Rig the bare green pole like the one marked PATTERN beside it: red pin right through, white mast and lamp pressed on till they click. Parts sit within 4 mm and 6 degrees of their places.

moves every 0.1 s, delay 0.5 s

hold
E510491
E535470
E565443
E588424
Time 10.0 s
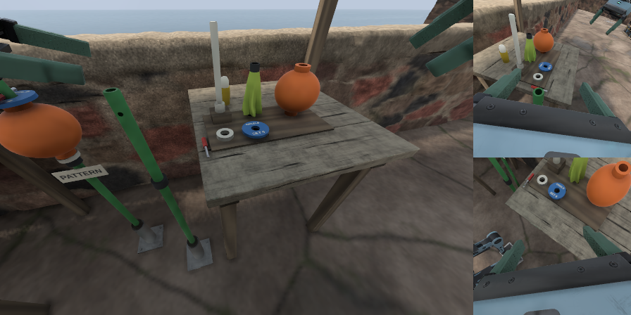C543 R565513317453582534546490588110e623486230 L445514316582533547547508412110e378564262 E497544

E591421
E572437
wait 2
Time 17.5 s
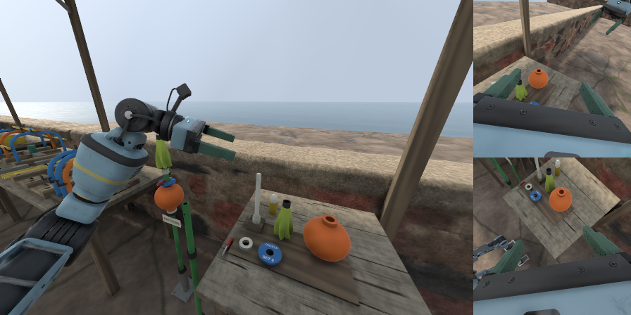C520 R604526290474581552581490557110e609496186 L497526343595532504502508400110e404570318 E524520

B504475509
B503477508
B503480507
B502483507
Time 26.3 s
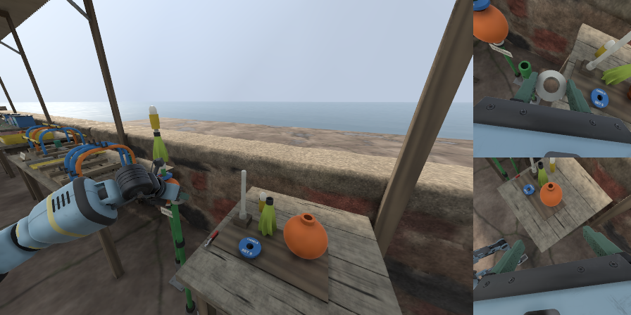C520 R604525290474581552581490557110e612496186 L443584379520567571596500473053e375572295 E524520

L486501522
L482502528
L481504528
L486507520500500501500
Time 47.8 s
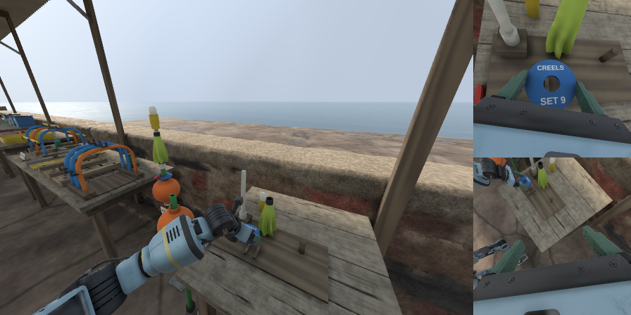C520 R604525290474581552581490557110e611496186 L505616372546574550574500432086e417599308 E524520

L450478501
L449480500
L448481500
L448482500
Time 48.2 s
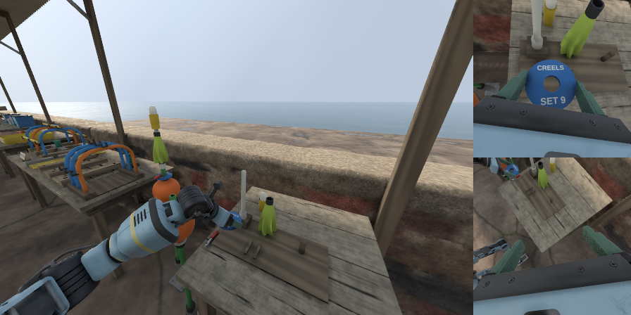C520 R604525290474581552581490557110e611496186 L488604372546574550573500432086e400590307 E524520

L447483500
L448485500
L451487500
L461490499
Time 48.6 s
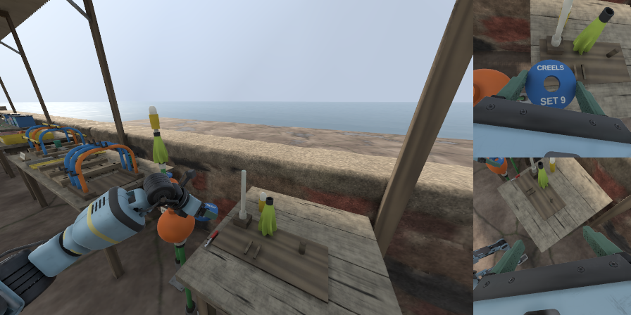C520 R604525290474581552581490557110e611496186 L466595372546573550573500432086e382581299 E524520

L473493499
L487497500
L496499500
hold
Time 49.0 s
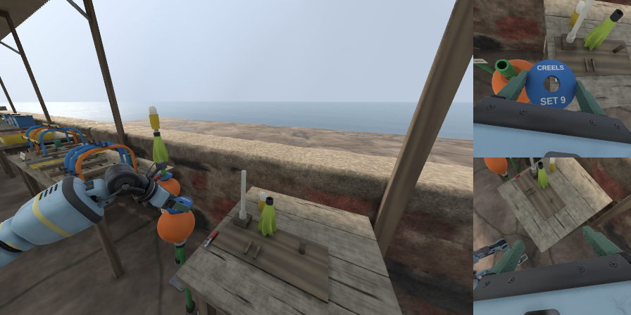C520 R604525290474581552581490557110e612496186 L443587372546573550573500432086e367565288 E524520

hold
L501501513e511533514
L501501528e523552527
L503503538
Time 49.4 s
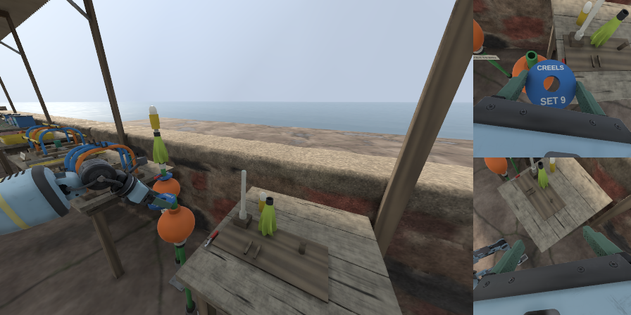C520 R604525290474581552581490557110e611496186 L434585372546573550573500432086e363554283 E524520

L503504540
L503506532500500501500
L502509521
L501511511
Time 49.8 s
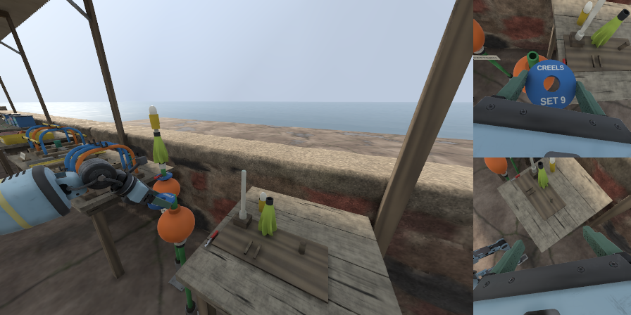C520 R604525290474581552581489557110e612496186 L433585378547573549573500432086e368566289 E524520

L500511503
L499510500
L499510500
L500514500
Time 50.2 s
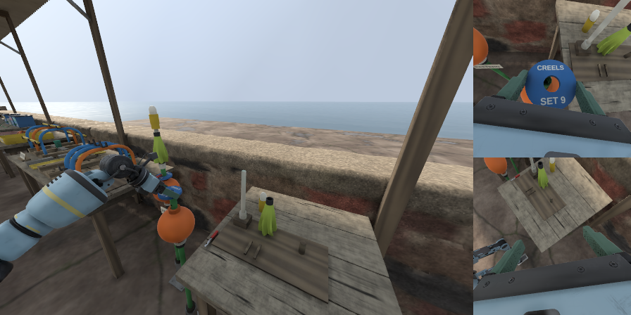C520 R604526290474582552581490557110e611496186 L434587391546574549573499432086e379575299 E524520

L500519500
L500523499
L500524499
L500520500
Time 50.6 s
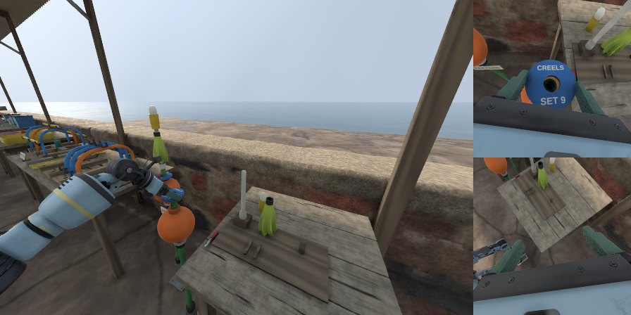C520 R604525290474581552581490557110e611496186 L434593392546574549573500432086e380577299 E524520

L500514500
L500508500
L500502500
hold
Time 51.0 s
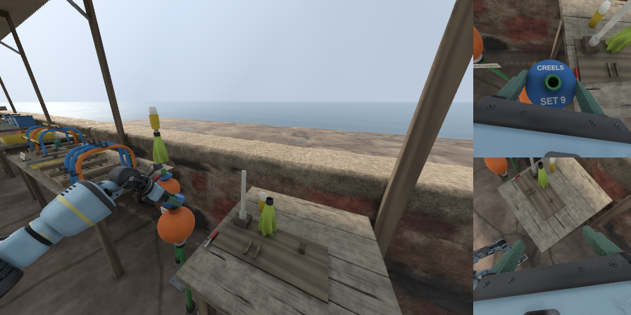C520 R604525290474581552581490557110e612496186 L434602392546574549573500432086e379579297 E524520

hold
L500501500500500500524
hold
L500500500
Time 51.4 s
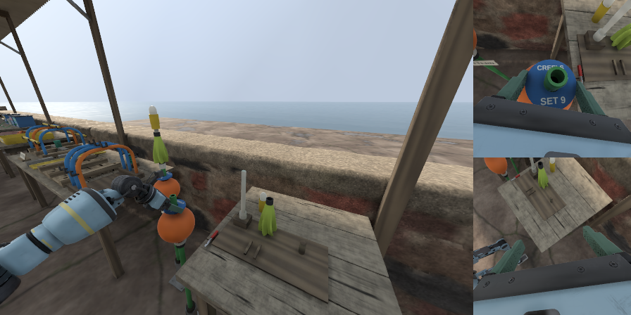C520 R604525290474581552581490557110e611496186 L434606392546574549573500432086e379581296 E524520

hold
hold
hold
hold
hold
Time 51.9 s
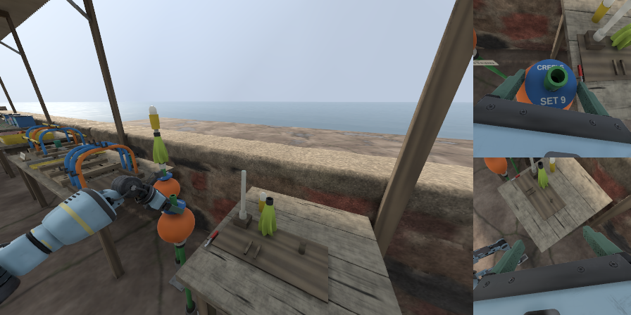C520 R604525290474582552581490557110e611496186 L434606392546574549573500432109e379581296 E524520

L495492495
L490483489
L484475483
L481470481
L483468482
L486467485499500500500
L489461489
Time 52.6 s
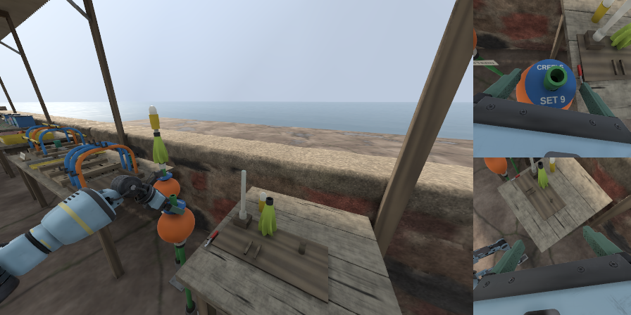C520 R604525290474582552581490557110e611496186 L432602390546574550573500432110e376578294 E524520

L492456491
L494455493
L495459495
L497468498
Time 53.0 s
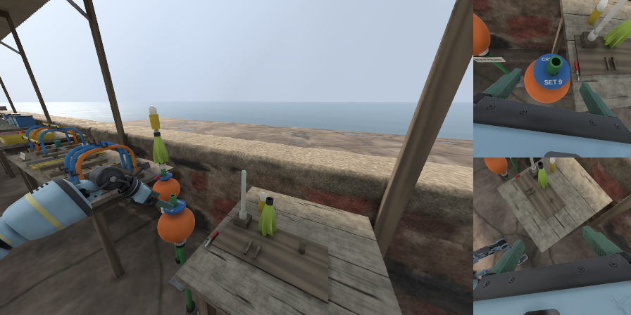C520 R604525290474581552581490557110e612496186 L426590383546574550573500432110e368566288 E524520

L499477499
L500489499
hold
L500500500
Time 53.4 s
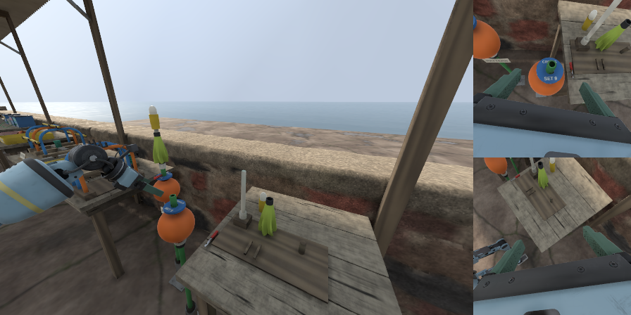C520 R604525290474581552581490557110e611496186 L422569379546574549573500432110e367562289 E524520

hold
B501501499
B505504492
B513509480
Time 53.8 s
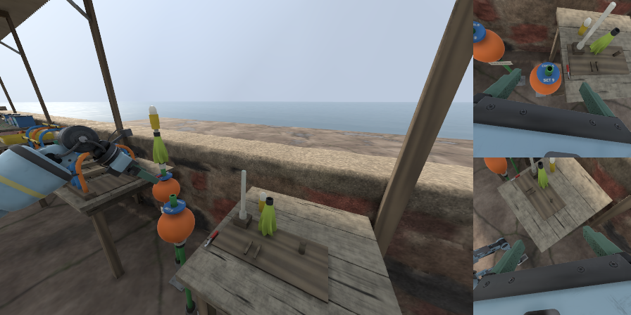C520 R604526290474582552581490557110e611496186 L422563379546574549573500432110e369562291 E524520

B523515465
B532521453
B539526442
B544529435
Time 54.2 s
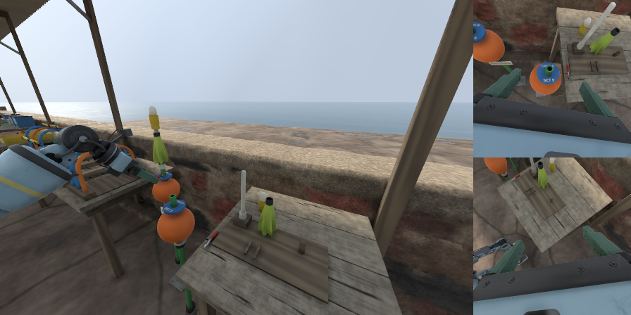C520 R604525290474581552581490557110e611497187 L422563379546574549573500432110e369562292 E524520

B547530430
B547530430
B546529431
B543527436
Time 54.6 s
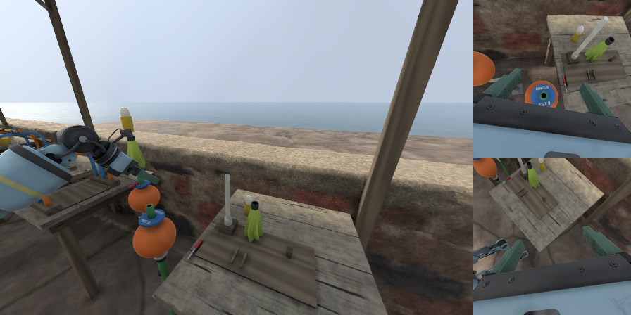C520 R604525290474581552581490557110e612497186 L422563379546574549573500432110e369562291 E524520

L500499499 B537524444
B529520455
B520514468
B511508482
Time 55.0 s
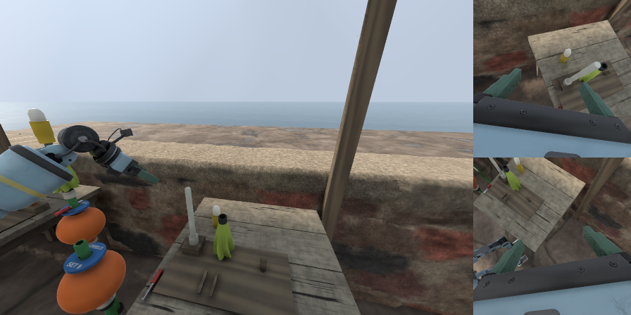C520 R604525290474581552581490557110e613496186 L422564379546574549573499432110e368562285 E524520

hold
hold
hold
hold
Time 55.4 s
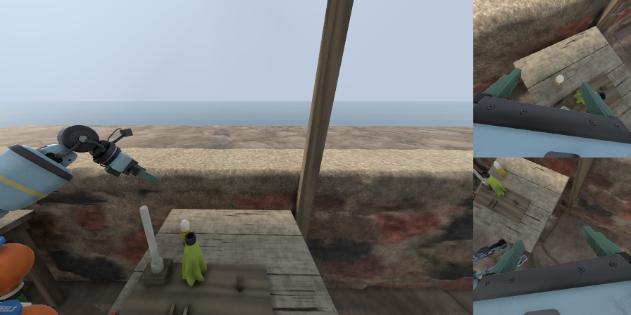C520 R604525290474582552581490557110e612496185 L422564378546574549573499432110e369562289 E524520

hold
hold
hold
hold
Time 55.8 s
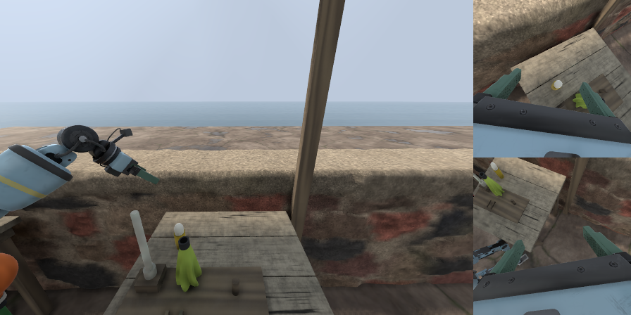C520 R604525290474581552581490557110e611497186 L422563379546574549573500432110e369562292 E524520

hold
L498498496500503503460
L497497491501506506460
L495500485501510508460
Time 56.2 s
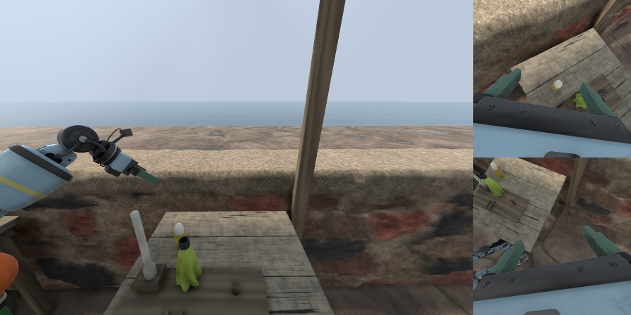C520 R604525290474581552581490557110e611496186 L422563379546574549573500432110e369562291 E524520

L493506481501513510460
L492510479501514511465
L492512479501515511500
L493513479500516511500
L493513479500516510500e491464478
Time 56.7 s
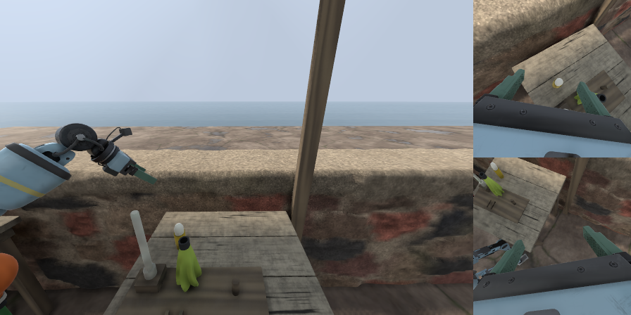C520 R604525290474582552581490557110e611496186 L421563376545576547569504427084e368560290 E524520

L493513479500516510500e493469479
L493513479500516510500e496479485
L493514479500516509500e497486487
L493515480500517508500
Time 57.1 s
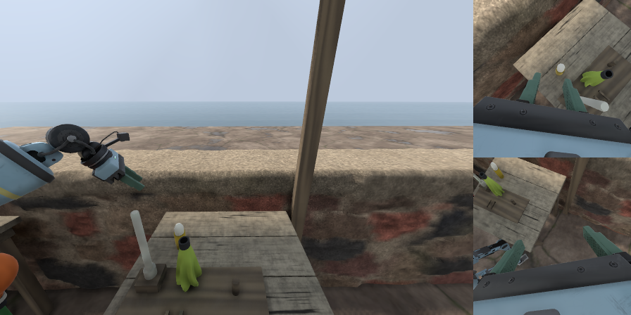C520 R604525290474581552581490557110e612496186 L417568366540584537546517413042e362549281 E524520

L494515480499517508500
L494515479499517508500
L493516479499517508500
L493516480499517507500
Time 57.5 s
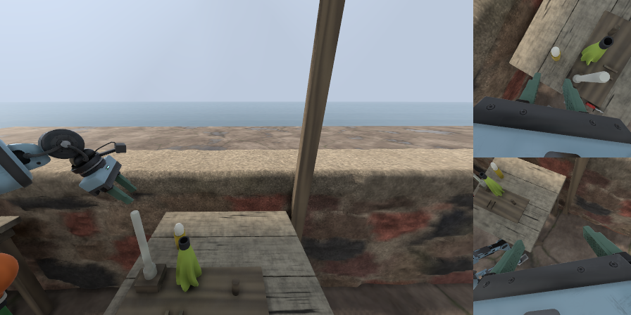C520 R604526290474581552581490557110e611497186 L415573358536589530524522405042e360538274 E524520

L494516480498517507500
L495516480498517506500
L494516481498518506500
L494516481498518505500
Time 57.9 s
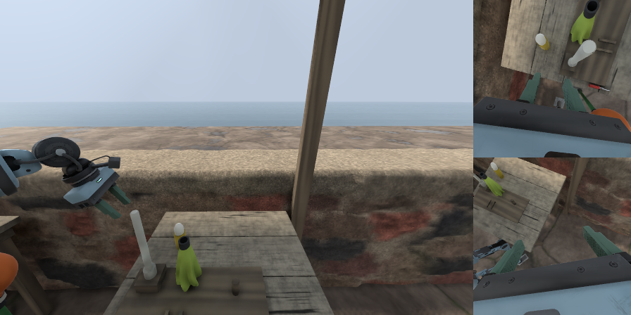C520 R604525290474581552581490557110e611496186 L412579349531593521497523403042e359533269 E524520

L495517481497518505500
L495517481497518505500
L495518481497518504500
L495518481497518503500
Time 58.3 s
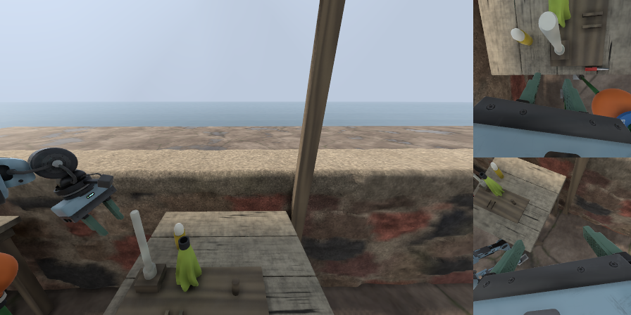C520 R604525290474581552581490557110e611496186 L409587340526596511469519407042e359531266 E524520

L496518481496518503500
L496518481496518503500
L496519482496518502500
L497519482496518502500
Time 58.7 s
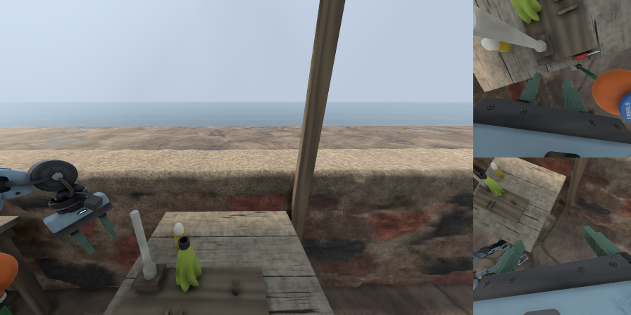C520 R604525290474582552581490557110e611496186 L406594332520598501443512418042e359530265 E524520

L498520483496518501500
L498521484495518501500
L499522484495518500500
L499523484495518500500
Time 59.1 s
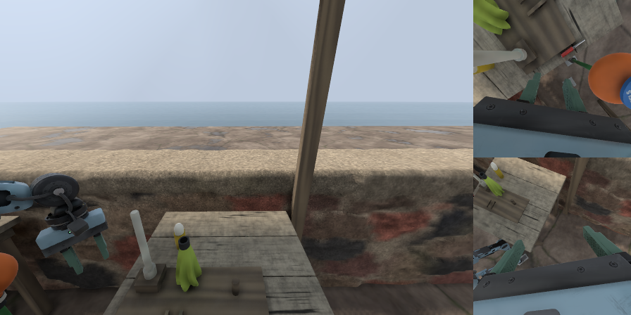C520 R604525290474581552581490557110e611496186 L404603322514598489421505439042e359530265 E524520

L501524486495517500500
L503526488494517499500
L506529491494516499500
L510530495495514499500
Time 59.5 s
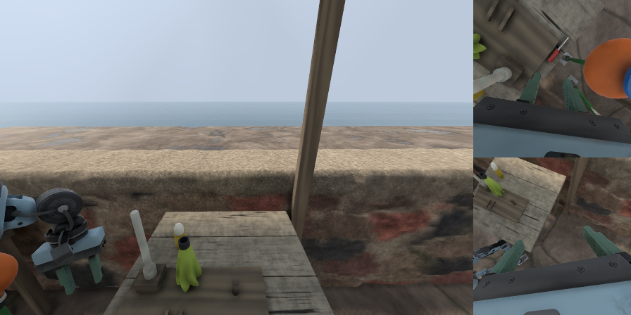C520 R604525290474581552581490557110e611496186 L403611316509598480408500460042e359532267 E524520

L512526501497510499500
L511519505499505499500
L507510505
L503503502500500500500
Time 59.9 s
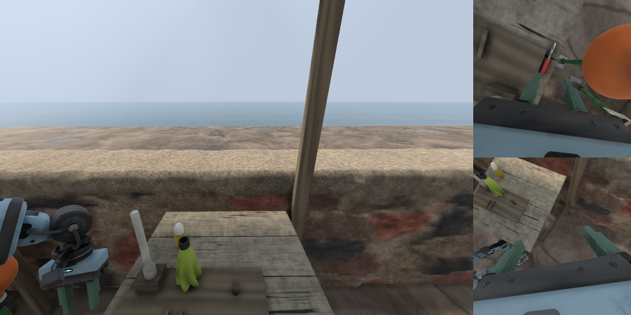C520 R604525290474581552581490557110e611496186 L404623310503595470401499486042e359540273 E524520

hold
hold
L499507497
L498514494
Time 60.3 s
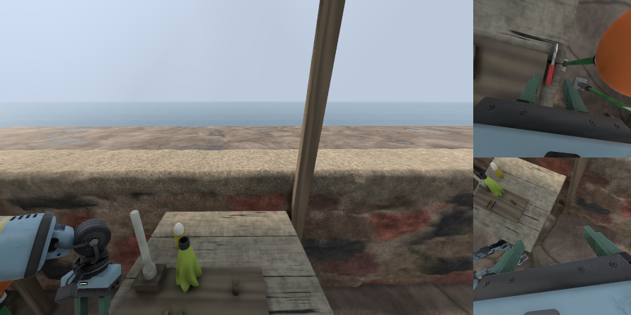C520 R604525290474582552581490557110e611496186 L409633311501594466400500499042e361549279 E524520

L498517493
L498516494500499500500
L498513495
L499510496
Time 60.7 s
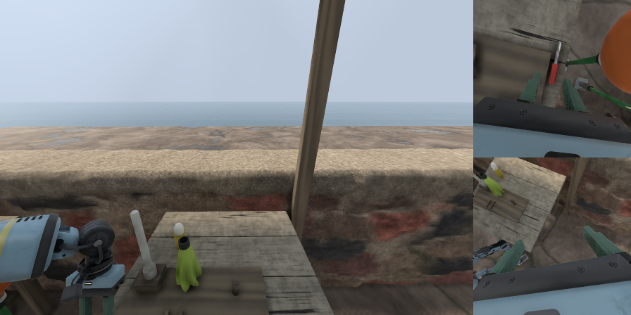C520 R604525290474581552581490557110e611496186 L409633311501594466400500498042e361550279 E524520

hold
L500502499
L500502499500500500470
hold
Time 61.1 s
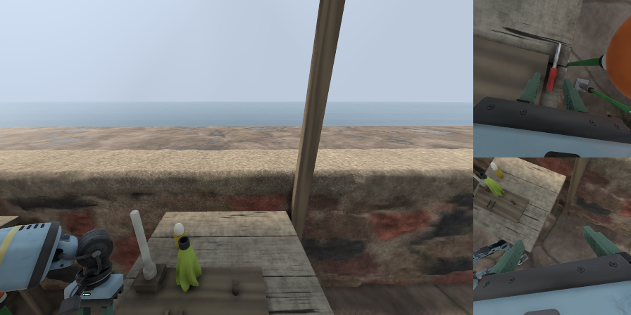C520 R604525290474582552581490557110e611496186 L408641308501594466400500498042e361551279 E524520

hold
hold
hold
hold
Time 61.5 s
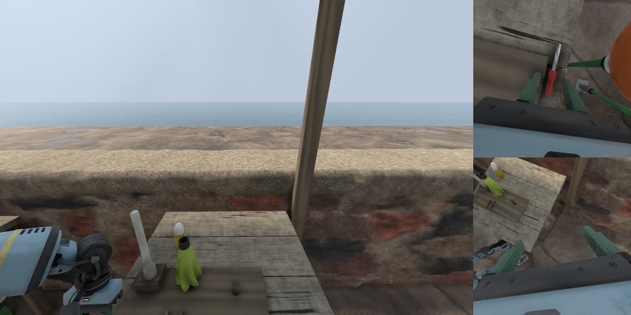C520 R604525290474581552581490557110e611496186 L408642308501594467400500498042e361551279 E524520

hold
hold
hold
L497500500
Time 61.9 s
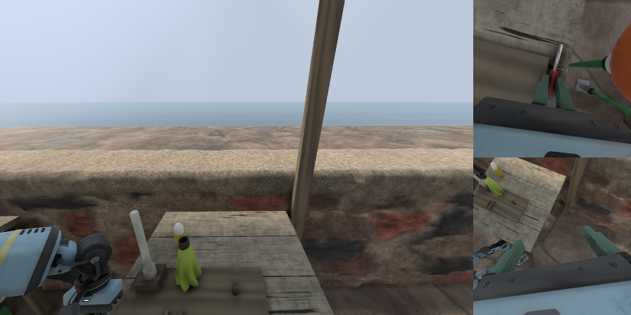C520 R604525290474581552581490557110e611496186 L408642307501594467400501498014e361551279 E524520

L495499500
L494499500
L493500499
hold
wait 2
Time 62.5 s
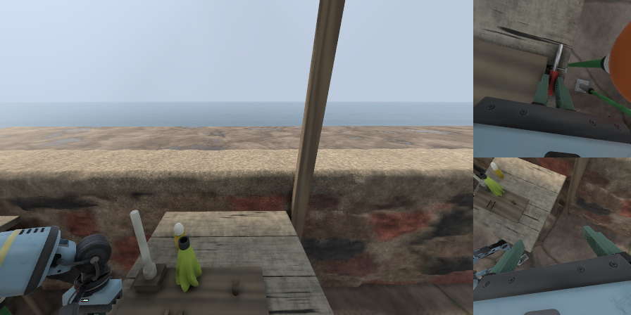C520 R604525290474582552581490557110e611496186 L407642307501594466400500498014e361550279 E524520

L500500501500500500506
hold
hold
hold
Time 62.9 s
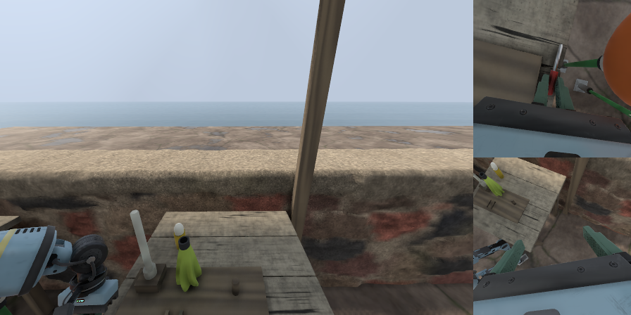C520 R604525290474581552581490557110e611496186 L405642307501594466400500498014e361549278 E524520

L500501500
L500504499
L500505499
L500503500
hold
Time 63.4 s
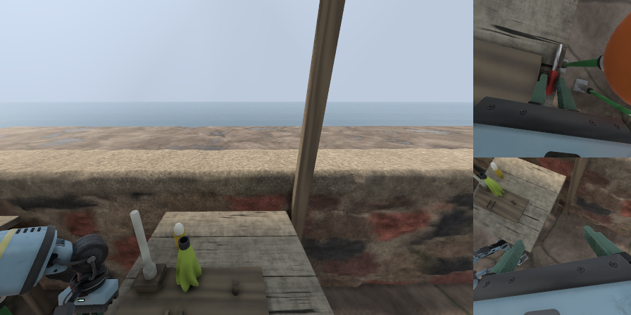C520 R604525290474581552581490557110e611496186 L405642307501594466400500498020e361549278 E524520

hold
L500500500500500500480
hold
hold
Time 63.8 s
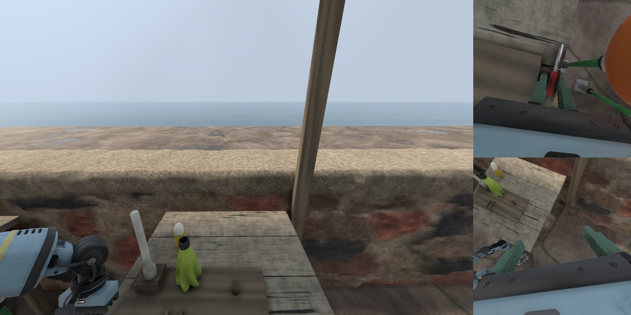C520 R604525290474582552581490557110e611496186 L405643307501594466400500498020e361550279 E524520

hold
hold
hold
L500487500
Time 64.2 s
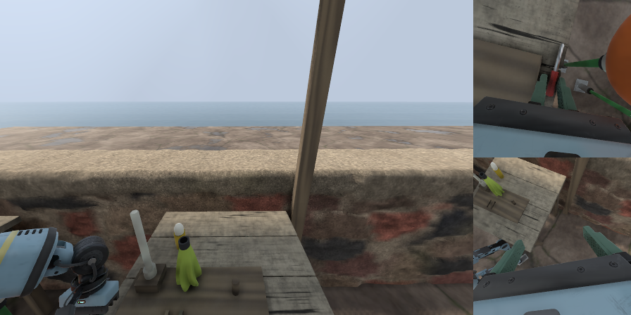C520 R604525290474581552581490557110e611496186 L405643307501594466400500498014e361550279 E524520

L500473500
L501461500500498501500e495480487
L503455499501494502500
L505458498502490503500
L507465497503487503500
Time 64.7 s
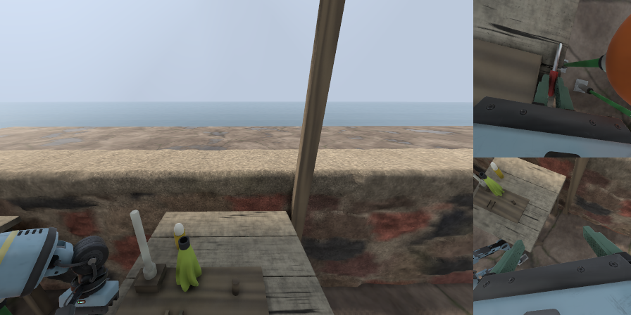C520 R604525290474582552581490557110e611496186 L405641307501594466400500498013e361549278 E524520

L509473497503484504500
L510479497504483504500
L510485497504482503500
L510488496504482503500
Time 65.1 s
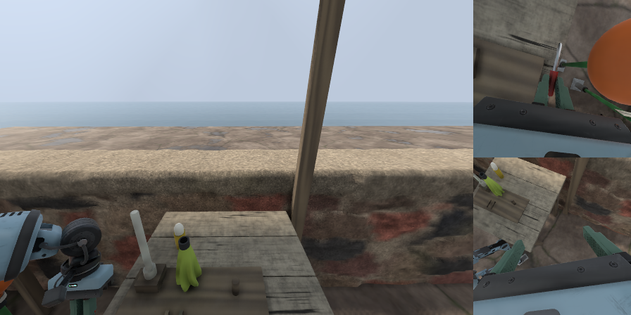C520 R604525290474581552581490557110e611496186 L407622306501595469401497486013e359539272 E524520

L510491496503482503500
L510493497503482503500
L510494497504482502500
L509496497504482502500
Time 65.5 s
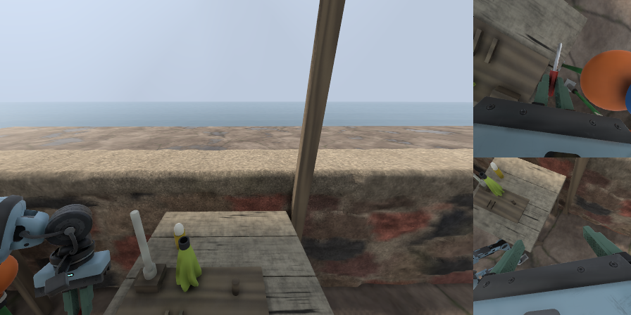C520 R604525290474582552581490557110e611496186 L411614305503597475407494464013e359533268 E524520

L509497496503483501500
L509498496503484501500
L507498498502487501500
L505499499501491501500
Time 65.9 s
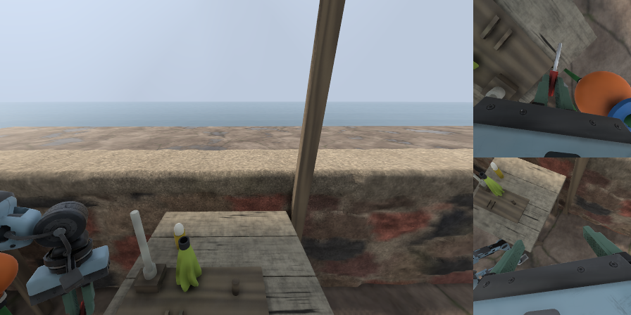C520 R604525290474582552581490557110e611496186 L416610303505598483423493437013e359530266 E524520

L503500499501496500500
hold
L500500500500500500500
hold
